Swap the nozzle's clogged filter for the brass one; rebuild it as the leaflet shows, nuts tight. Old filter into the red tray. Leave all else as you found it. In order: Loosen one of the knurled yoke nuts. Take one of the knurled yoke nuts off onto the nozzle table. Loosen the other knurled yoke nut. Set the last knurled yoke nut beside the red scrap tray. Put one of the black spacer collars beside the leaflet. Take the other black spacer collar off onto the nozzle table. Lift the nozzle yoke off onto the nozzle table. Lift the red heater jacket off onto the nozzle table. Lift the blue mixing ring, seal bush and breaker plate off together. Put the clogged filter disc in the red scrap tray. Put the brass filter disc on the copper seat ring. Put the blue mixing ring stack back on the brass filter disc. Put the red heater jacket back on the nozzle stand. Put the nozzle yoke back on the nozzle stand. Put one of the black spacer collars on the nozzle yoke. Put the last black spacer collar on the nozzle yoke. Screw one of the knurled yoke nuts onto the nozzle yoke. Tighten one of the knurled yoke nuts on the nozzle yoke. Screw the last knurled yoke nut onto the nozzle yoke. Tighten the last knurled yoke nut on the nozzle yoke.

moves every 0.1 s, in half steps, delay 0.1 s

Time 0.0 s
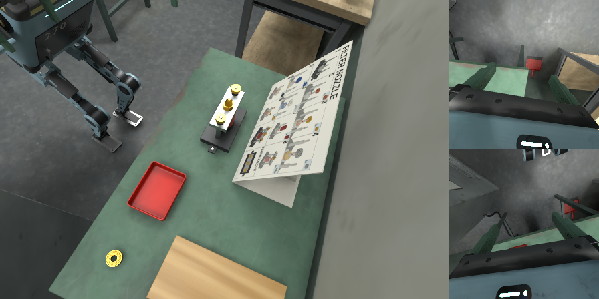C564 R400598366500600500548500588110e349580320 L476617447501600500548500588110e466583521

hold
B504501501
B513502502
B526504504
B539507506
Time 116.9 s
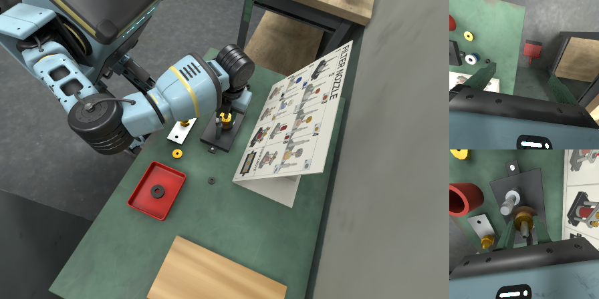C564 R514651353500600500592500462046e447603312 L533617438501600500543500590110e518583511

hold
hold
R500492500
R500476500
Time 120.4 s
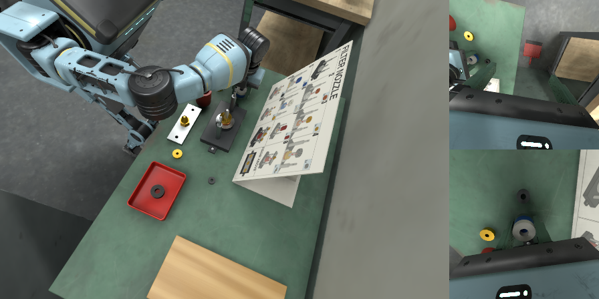C564 R528661387500600500592500461037e468608338 L533617438500600500543500590110e518583511

R498444499
R496420495
R494404488
R491402478
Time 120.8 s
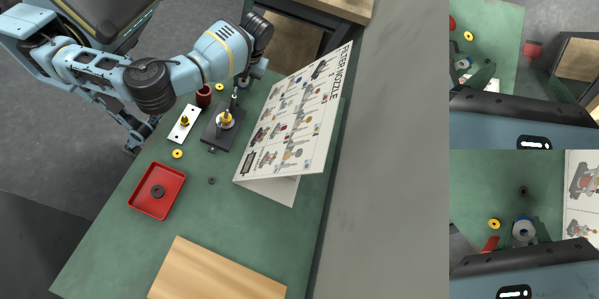C564 R528646386500600500592500461037e466600338 L533617438501600500543500590110e518583511

R485406466
R479410454
R475422441
R470436430
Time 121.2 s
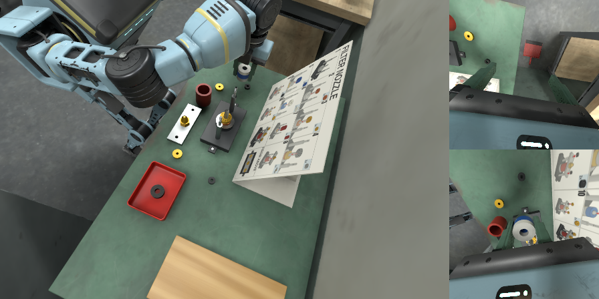C564 R524627376500600500592500461037e461591333 L533617438501600500543500590110e518583511

R466460419
R462486414e453494439
R466522422
R473554437
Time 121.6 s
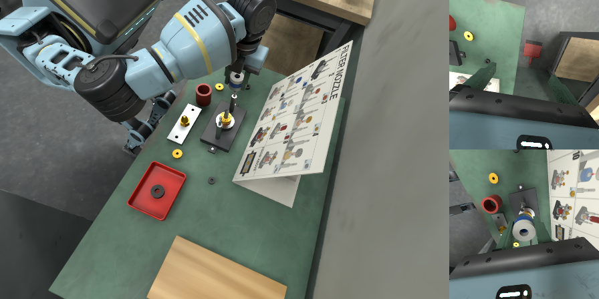C564 R516624358500600500592500461037e451590321 L533616438501600500543500590110e518583511

R485566461
R493556482
R498536496
R500520500498500499500
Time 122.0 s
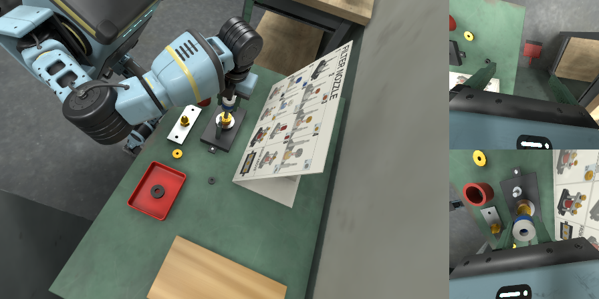C564 R514636353500600500592501462037e448597314 L533617438500600500543500590110e518583511

hold
hold
hold
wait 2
R500514500
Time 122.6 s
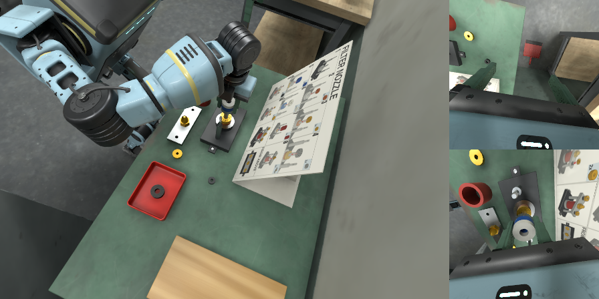C564 R514637353500600500592500462037e448598314 L533617438501600500543500590110e518583511

R500528500
R498536499
R500534500
R500532500
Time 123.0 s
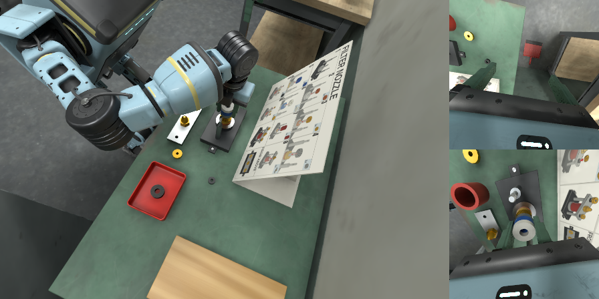C564 R514645353500600500592500462037e448601313 L533617438501600500543500590110e518583511

R500524500
R500512500
hold
hold
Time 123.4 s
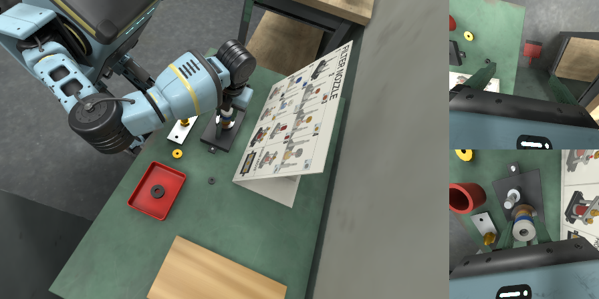C564 R514648353500600500592500462037e448603312 L533617438501600500543500590110e518583511

hold
hold
R500502500500500500513
hold
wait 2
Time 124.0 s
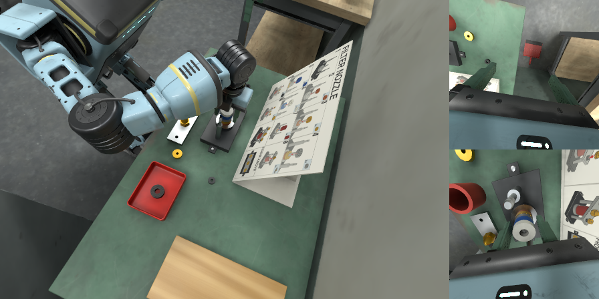C564 R514648353500600500592500462050e448603312 L533617438501600500543500590110e518583511

R500490500
R500474500
R500460500
R500450500
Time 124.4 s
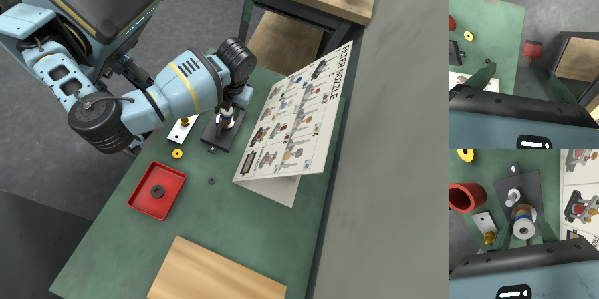C564 R514644353500600500592500462050e448601313 L533617438501600500543500590110e518583511

R493448510e498468509
R482452527
R468464546500500500521
R456476565
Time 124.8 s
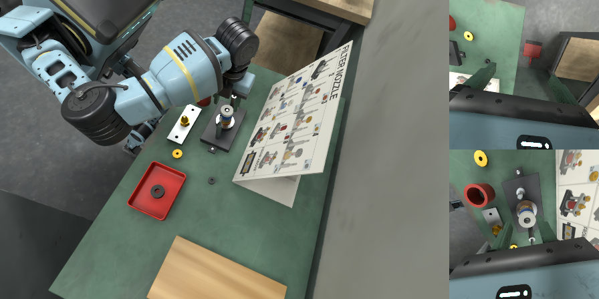C564 R511633356500600500592500462051e447595315 L533617438501600500543500590110e518583511

R449494574
R448510576
R452530567
R462550554e509510504
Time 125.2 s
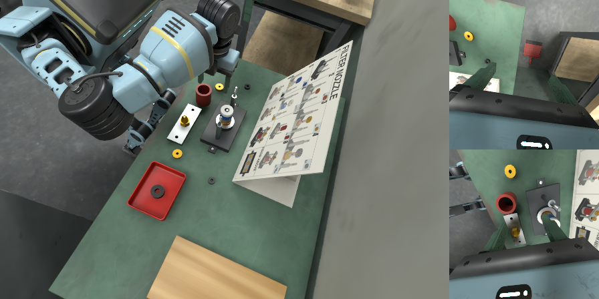C564 R500634372501600500592499461071e448594316 L533617438501600500543500590110e518583511

R475556536
R488548519
R495532506
hold
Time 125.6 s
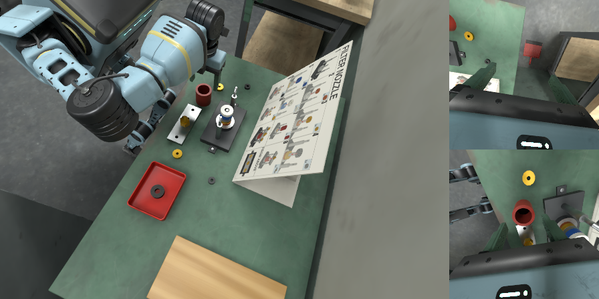C564 R495644379500600500592500462071e450598316 L533617438501600500543500590110e518583511

hold
hold
hold
hold
R500518500
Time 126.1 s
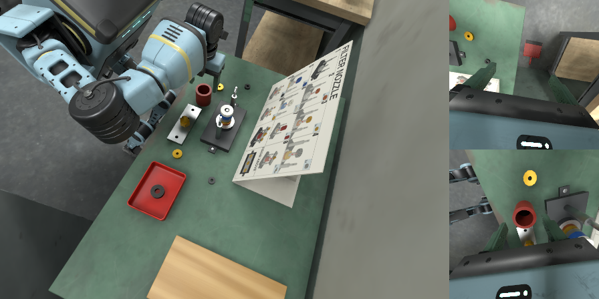C564 R495645379500600500592500462071e450598316 L533617438501600500543500590110e518583511

R500536500
R500542500
R502538501
R500524500
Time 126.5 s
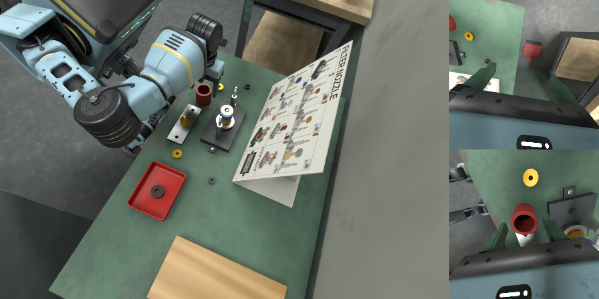C564 R495653379500600500592500461071e450602315 L533617438501600500543500590110e518583511

hold
hold
R500500500500500500477
hold
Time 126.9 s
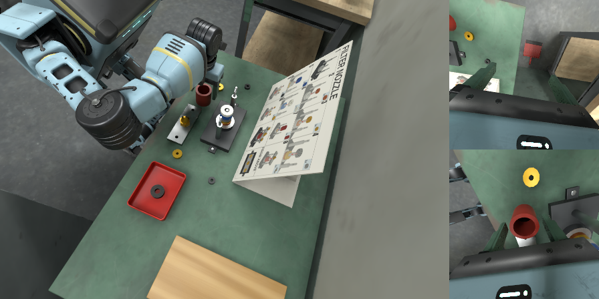C564 R495654379500600500592500462064e450603315 L533617438501600500543500590110e518583511

hold
hold
hold
R499498502500500500494
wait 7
R501486498
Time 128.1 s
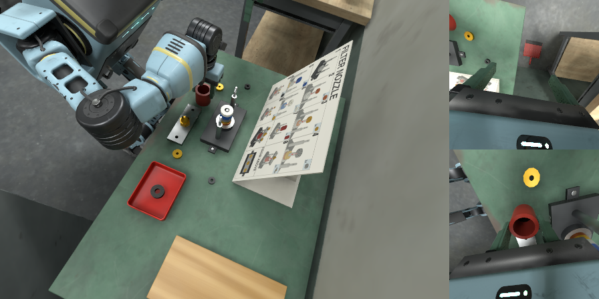C564 R495654379500600500592500461053e450603315 L533617438501600500543500590110e518583511

R501470498
R504446495
R508422489e492458507
R519412474e488452506
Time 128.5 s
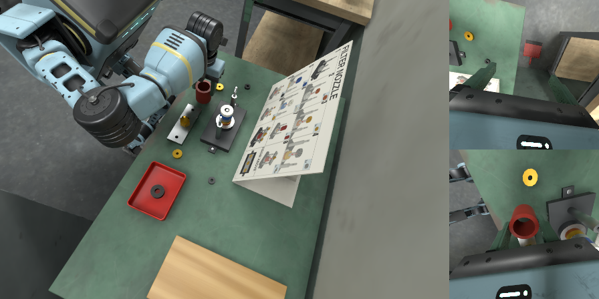C564 R496643378500600500592500461053e449597316 L533617438501600500543500590110e518583511

R529416459
R538426446
R544440435
R550458427
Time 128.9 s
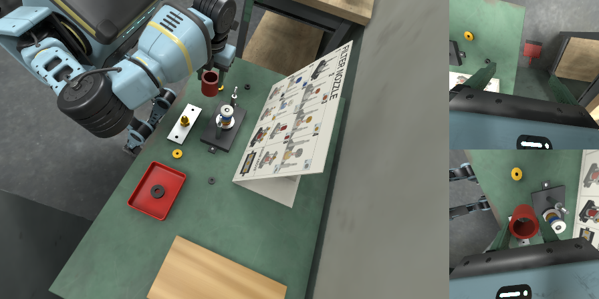C564 R503628368500600500592500461053e447591316 L533616438501600500543500590110e518583511

R551474426
R542498441
R530516457
R516520479
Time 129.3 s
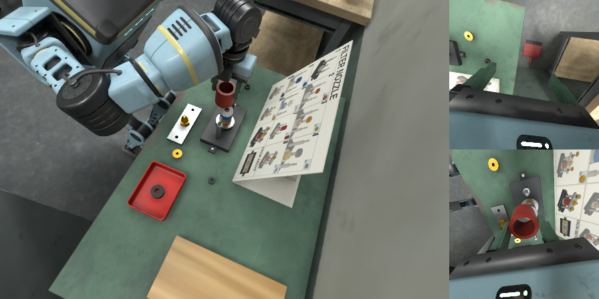C564 R513625354500600500592500461053e448592316 L533617438501600500543500590110e518583511

R505514494
R500508500
R499502502
hold
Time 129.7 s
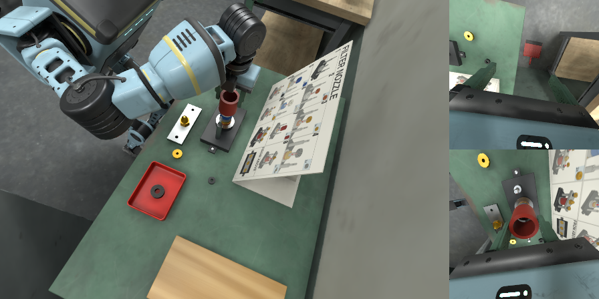C564 R514628352500600500592500461053e448594316 L533617438501600500543500590110e518583511

hold
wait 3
R500502500
R500506500
R498510499
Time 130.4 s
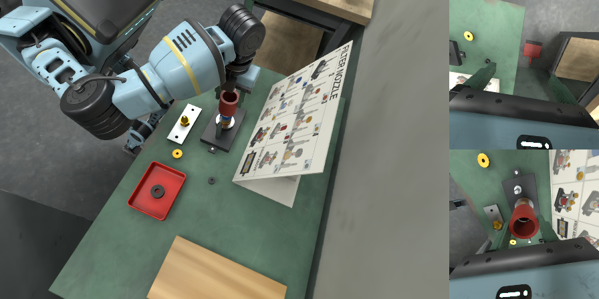C564 R514629353500600500592500461053e448594316 L533617438501600500543500590110e518583511

R498508499
R500504500
hold
hold
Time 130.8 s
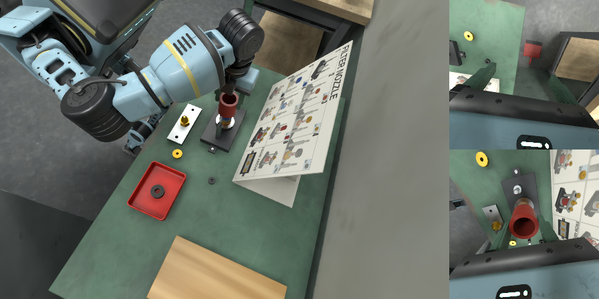C564 R514630352500600500592500461053e448595315 L533617438501600500543500590110e518583511

hold
hold
hold
R499500502
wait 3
R500512500
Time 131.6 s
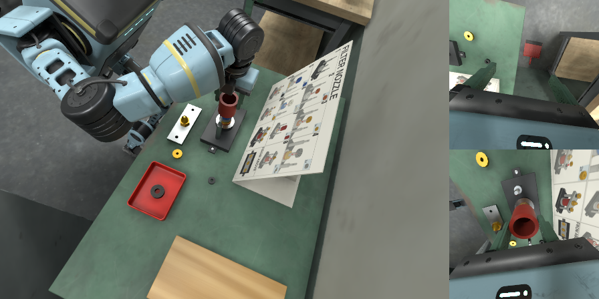C564 R514631353500600500592500461053e448595315 L533617438501600500543500590110e518583511

R500526500
R500532500
R498530499
R500532500
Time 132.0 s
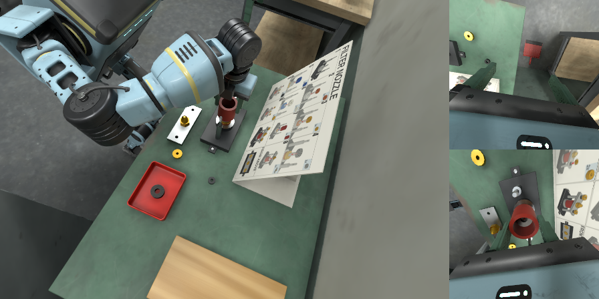C564 R514637353500600500592500461053e448598314 L533617438501600500543500590110e518583511

R500532500e496508495
R500528500
R500522500
R500512500
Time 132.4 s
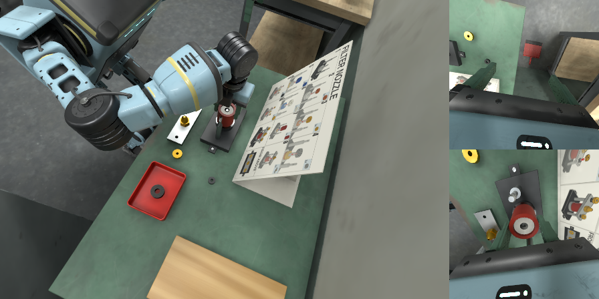C564 R514644353500600500592500462054e447601313 L533616438501600500543500590110e518583511

hold
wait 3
R500502500500500500513
hold
hold
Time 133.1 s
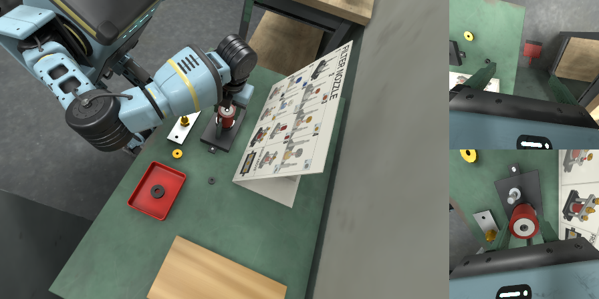C564 R514644353500600500592500461063e447601313 L533617438501600500543500590110e518583511

hold
R500486500
R500460500
R489448502
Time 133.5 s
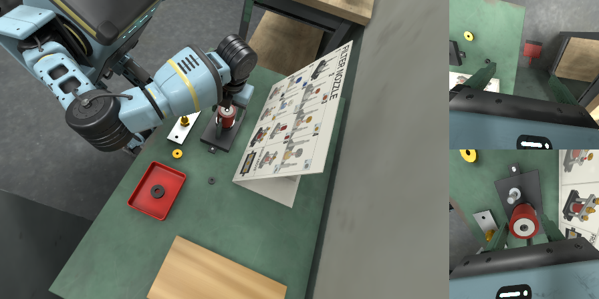C564 R514641352500600500592500461067e447599313 L533617438501600500543500590110e518583511

R470456500
R448474499500500500503
R427492497
R413506499
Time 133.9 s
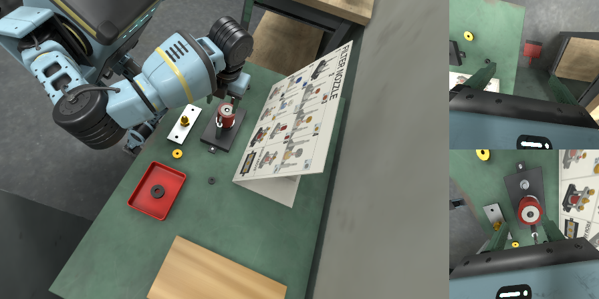C564 R503634352500600500592500461070e441597309 L533617438500600500543500590110e518583511

R410518500
R417534500e445514463
R428546499e449514469
R448546499e462518477
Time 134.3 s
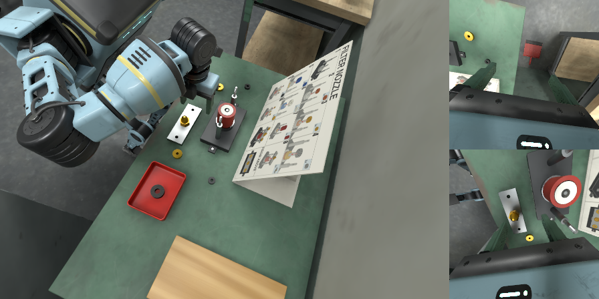C564 R487639352501600500592499461070e428599300 L533616438501600500543500590110e518583511

R470542500
R489528502
R497512500
hold
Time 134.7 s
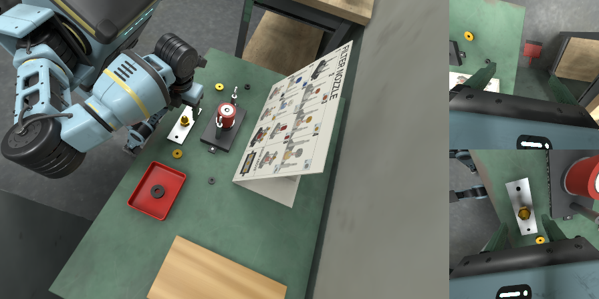C564 R481647352500600500592500461070e425603298 L533617438500600500543500590110e518583511

hold
hold
hold
R502516501
R502534501
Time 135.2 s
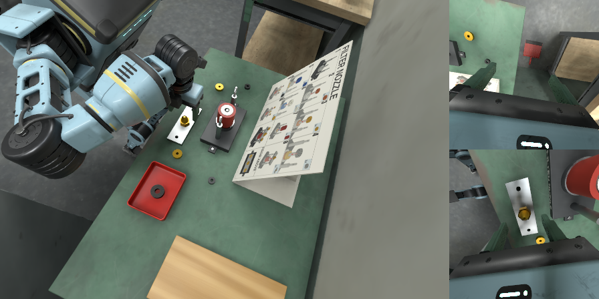C564 R481648352500600500592500461070e426603298 L533617438501600500543500590110e518583511

R500552500
R500560500
R500554500
R500540500
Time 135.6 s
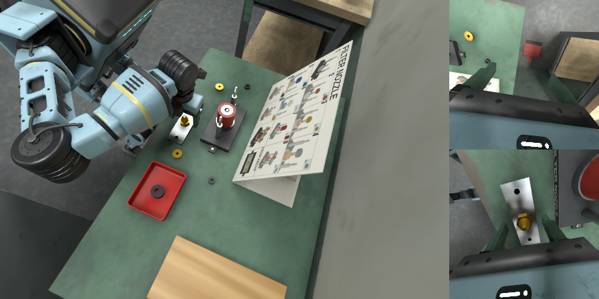C564 R481661352500600500592500461070e426609297 L533617438501600500543500590110e518583511

R500520500
hold
R500500500
R500500500500500500470
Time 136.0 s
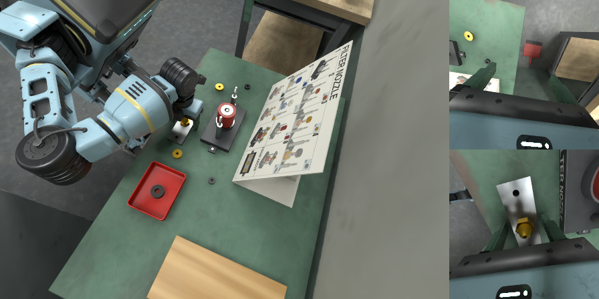C564 R481663352500600500592500461070e426611297 L533617438501600500543500590110e518583511

hold
hold
hold
hold
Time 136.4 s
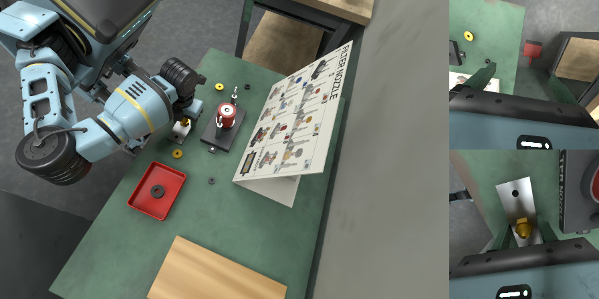C564 R481663352500600500592500461052e426611297 L533617438501600500543500590110e518583511

hold
R500488500
R500472500
R504442501e504468505
R509420502e506458509
R519402502e512452514
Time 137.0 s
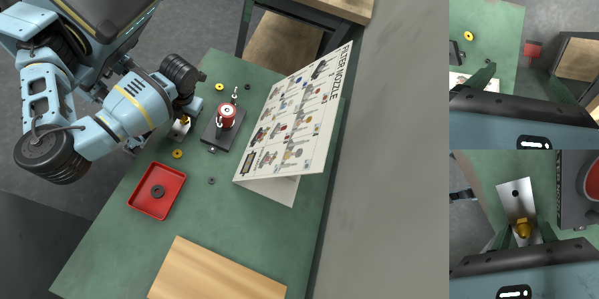C564 R482655352500600500592500461052e426606298 L533617438500600500543500590110e518583511

R529400502e523456520
R539408502e531458526
R552414501e537460531
R562426501e545466537
